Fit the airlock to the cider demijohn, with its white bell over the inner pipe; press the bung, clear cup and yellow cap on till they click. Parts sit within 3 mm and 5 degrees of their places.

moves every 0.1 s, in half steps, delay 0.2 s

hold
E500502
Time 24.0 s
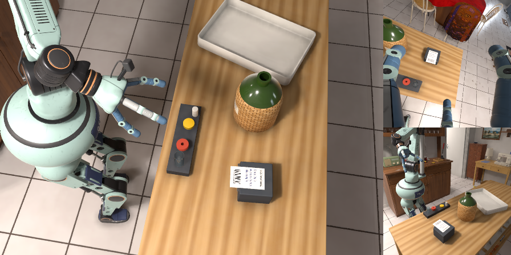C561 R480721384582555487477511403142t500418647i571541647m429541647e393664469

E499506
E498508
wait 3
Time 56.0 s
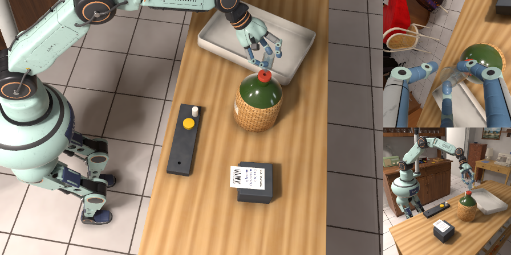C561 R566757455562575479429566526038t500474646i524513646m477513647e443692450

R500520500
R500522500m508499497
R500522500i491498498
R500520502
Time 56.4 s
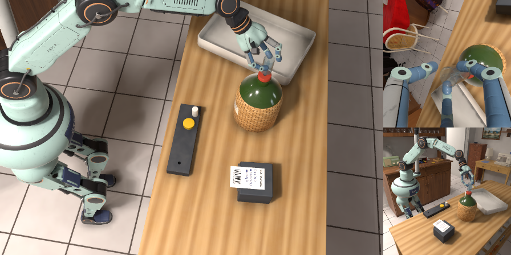C561 R566761454562575479429566526037t500474646i524513646m477513647e444693450

R500512502
R500506500i491499498
hold
hold
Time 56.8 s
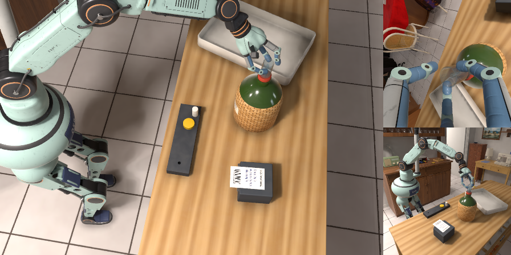C561 R566765454562575479429566526037t500474646i524512647m477513646e445694450

Rt500494500i496503498m502502498
Rt500492500i498505498m499504499
Ri499506498m498504499
Ri500505499m498504500
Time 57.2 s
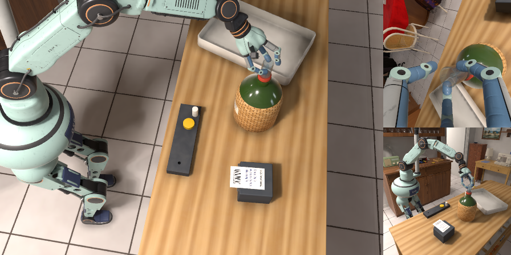C561 R566765454562575479429566526040t500471646i524513646m476514646e445694450

Ri502504500m498503500
Ri502502500m498502500
R500496500i503501501m497500501
R500486500i504499501m497499501
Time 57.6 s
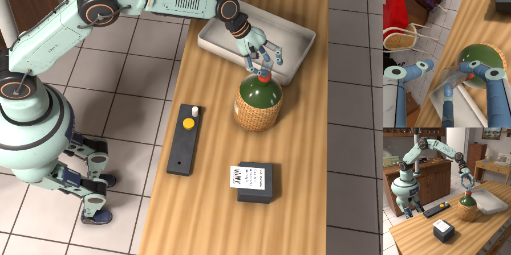C561 R566765454562575479429566526049t500466646i525518645m474518645e445694450

R500474500
R500468500
R498470500i501499500
R498482500t500506498i493495498m507495498
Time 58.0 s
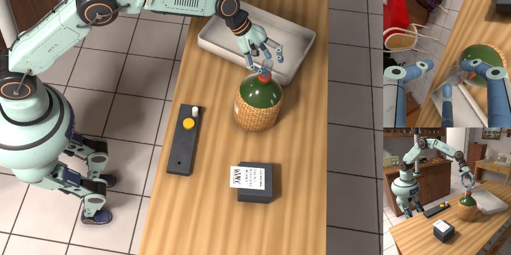C561 R566760454562575479429566526052t500466646i529518646m471517646e444693450

R496494501t500502500i499499500m501499500
Rt500508498i490494497m510494497
Rt500498501i501501501m499501501
Rt500498501i503501501m498501501
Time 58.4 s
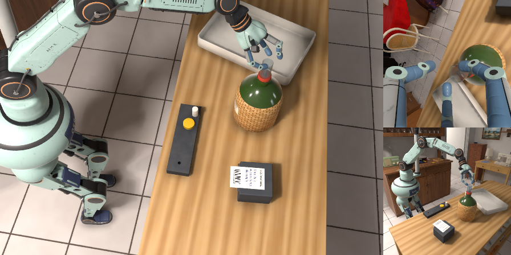C561 R565758454562575479429566526045t500469646i526515645m474515646e443692450

Rt500508502i495497502m505497502
Rt500504499i495497499m505497499
Rt500517493i478488490m521488490
Rt500505500i496498500m504498500
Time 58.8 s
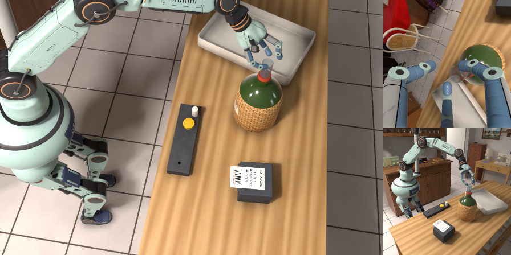C561 R565758454562575479429566526038t500473647i523514647m477514647e443692450

Rt500501502
Rt500497504i506503505m495503505
Rt500507497i491495496m509495496
Rt500521489i475485484m525485484
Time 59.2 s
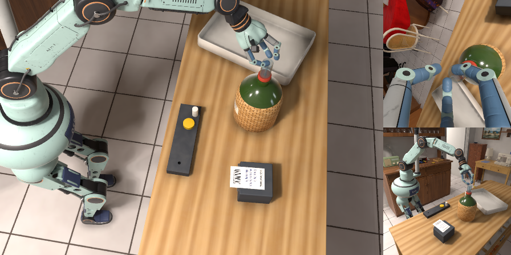C561 R565758454562575479429566526022t500480646i516510645m484509645e443692450

R500504500t500500501i502501501m498501501
R500512500
R500518502t500490505
R500520502
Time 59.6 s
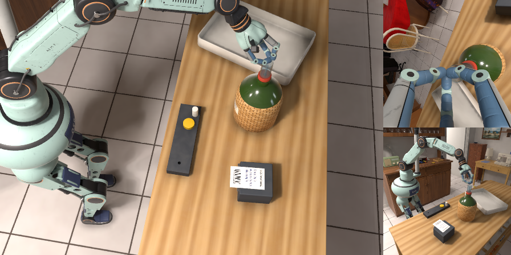C561 R565759454562575479429566526005t500488644i508504642m492504642e443692450

R500522500
R502528498i504504502m496505503
R504528497i505506503m495507504
Ri506508504m494509504
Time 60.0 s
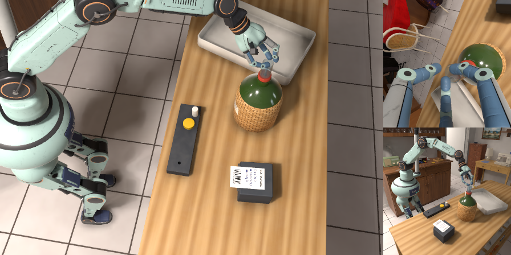C561 R565762455563575479430566526016t500480647i514503644m486503644e444692450

Ri507510505m492510505
Ri508511505m491512506
R508516497i508512506m490513506
R508506497i509513506m490514506
R506498497i509514506m489516506
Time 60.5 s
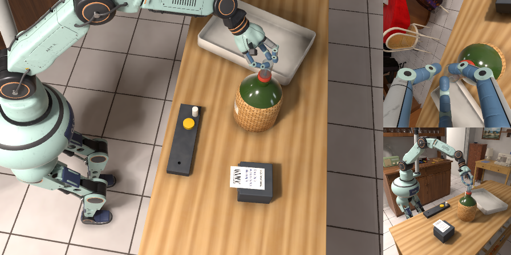C561 R565762455563575479430566526016t500480647i514503644m486502644e444692450

R504494497i510513505m489515506
R504486499i511511504m489514505
R502476500i511509503
R500476498m493506502
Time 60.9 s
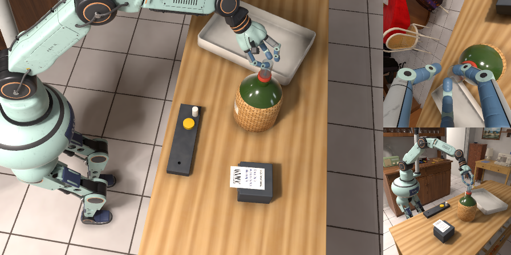C561 R566759455563575479430566526027t500480647i516514648m482514648e444692450

Ri500497499m504493498
R500496500i495492498m507490497
Ri494491497m507491497
Ri495494498
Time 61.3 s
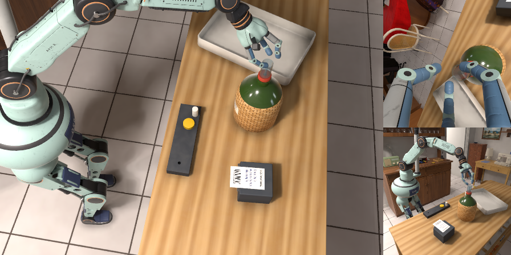C561 R566756454562575479429566526036t500480647i523518649m477517649e443691450

R496492501
R488478504
R473468506500502502500t500490500i508504500m492504500
R450464506500508502500
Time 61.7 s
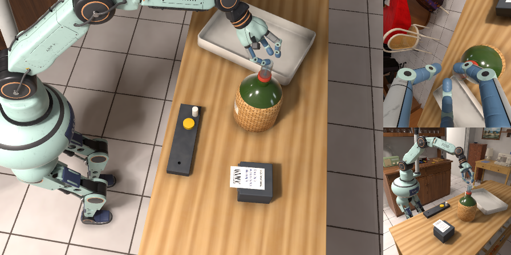C561 R565754454563575479430566526025t500480647i518510647m483510647e443691450

R430476505500510502500i507504500
R412494504501512504500
R407514503501512504500
R407530503501512504500
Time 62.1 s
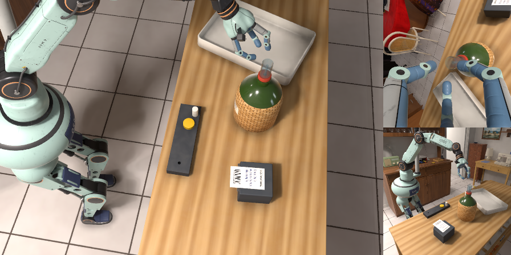C561 R553748456561576476430565530042t500471647i525514647m475514647e434683450

R410542504501512504500
R417550503501512504500
R422560504501512504500
R426568504501512504500
